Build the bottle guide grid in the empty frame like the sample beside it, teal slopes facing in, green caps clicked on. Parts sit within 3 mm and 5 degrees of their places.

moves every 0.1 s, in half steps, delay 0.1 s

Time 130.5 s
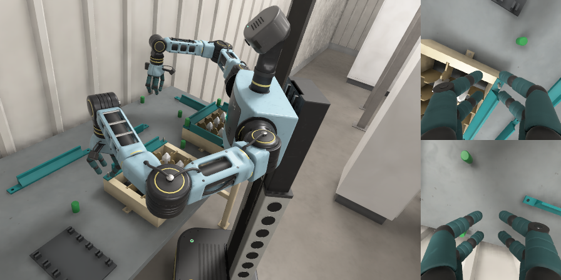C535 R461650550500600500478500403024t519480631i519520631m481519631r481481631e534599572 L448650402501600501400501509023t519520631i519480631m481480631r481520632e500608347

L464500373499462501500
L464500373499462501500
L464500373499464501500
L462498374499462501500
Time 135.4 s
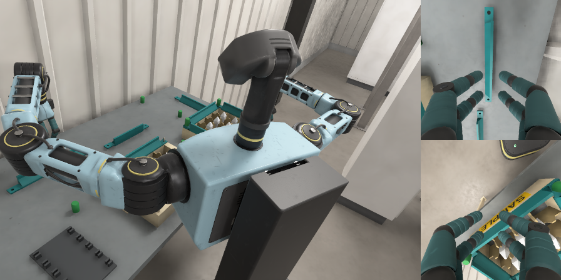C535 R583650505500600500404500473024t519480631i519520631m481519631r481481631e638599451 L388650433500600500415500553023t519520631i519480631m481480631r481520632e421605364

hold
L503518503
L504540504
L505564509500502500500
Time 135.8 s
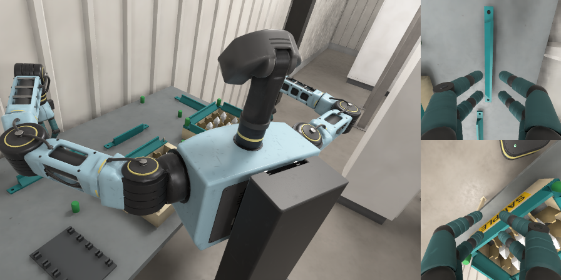C535 R583650505500600500404500473024t519480631i519520631m481519631r481481631e638599452 L388652433500600500415500553023t519520631i519480631m481480631r481520632e421605364

L505576509
L505578506
L503572500
L501568499
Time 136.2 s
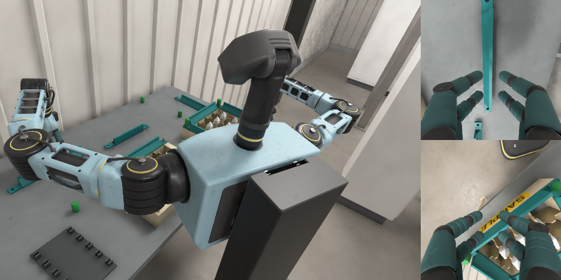C535 R583650505500600500404500473024t519480631i519520631m481519631r481481631e638599452 L389665435500600500416500554023t519520631i519480631m481480631r481520632e421610366

L500564497t500495500i500505500m500506500r500494500
L500556497
L500542497t500495500i500505500m500506500r500494500
L501524499t500495500i500505500m500506500r500494500
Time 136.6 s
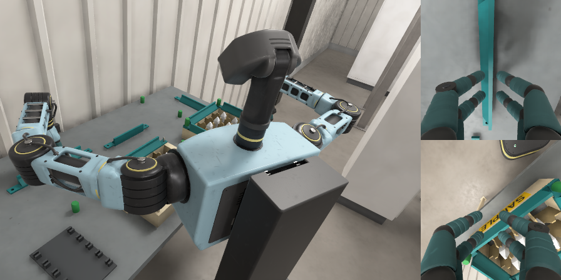C535 R583650505500600500404500473024t519480631i519520631m481519631r481481631e638599451 L388676435500600500416500554015t519515631i519484631m481484631r481516632e422614366

Lt500495500i500505500m500506500r500494500
Lt500495500i500505500m500506500r500494500
Lt500495500i500505500m500506500r500494500
Lt500499500i500505500m500501499r500499499
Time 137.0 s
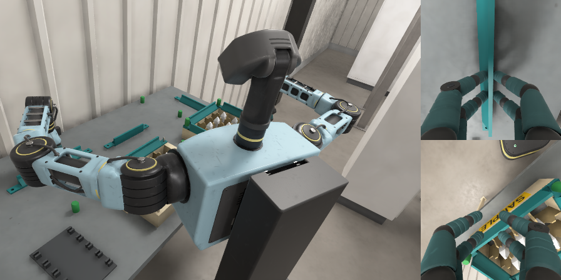C535 R583650505500600500404500473024t519480631i519520631m481519631r481481631e638599451 L389678435500600500416500554005t519510631i519489632m481490632r481510632e423616366

L500498497t500497499i500506498m500507497r500493497
L500488497t500492496i500513494m500515493r500486493
L502474496t500487493i500519489m500521489r500479489
L506448497500504500500
L514424495500508500500
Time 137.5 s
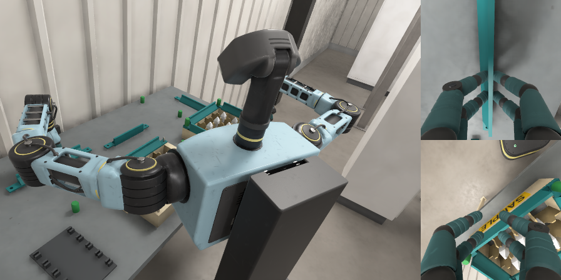C535 R583650505500600500404500473024t519480631i519520631m481519631r481481631e638599452 L389675435500600500416500554001t519509630i519491631m481491631r481509631e422615366

L531404493500522500500
L553394489500538500500t500489495
L578402484500556500500
L598418482499570499500
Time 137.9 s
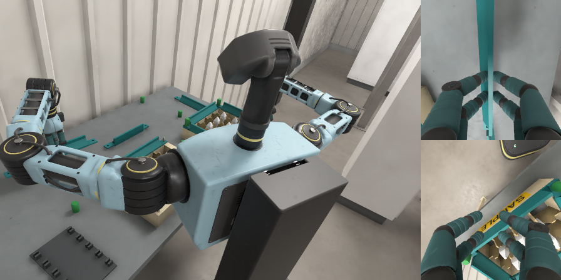C535 R583650505500600500404500473024t519480631i519520631m481519631r481481631e638599451 L395659434499600500425499566001t519508630i519491631m481491631r481509631e420610362

L610438480499578499500
L613456480497582497500
L613472480497582497500
L614484479497582497500
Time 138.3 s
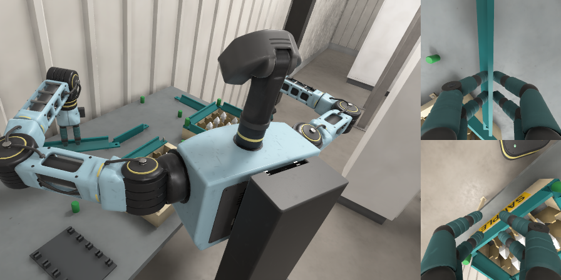C535 R583650505500600500404500473024t519480631i519520631m481519631r481481631e638599452 L413649431499600500462499593001t519508630i519491631m481491631r481509631e419607356

L614492479499582499500
L614496479499582499500
L614496479500582497500
L614498479499584496500
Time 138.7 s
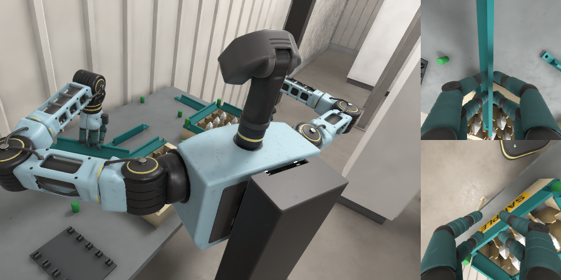C535 R583650505500600500404500473024t519480631i519520631m481519631r481481631e638599452 L433648428498600500511500599001t519508630i519491631m481491631r481509631e419607354

L614500479497584497500
L614500479499584499500e506502530
L614500479499582499500e508498539
L614498479499582499500
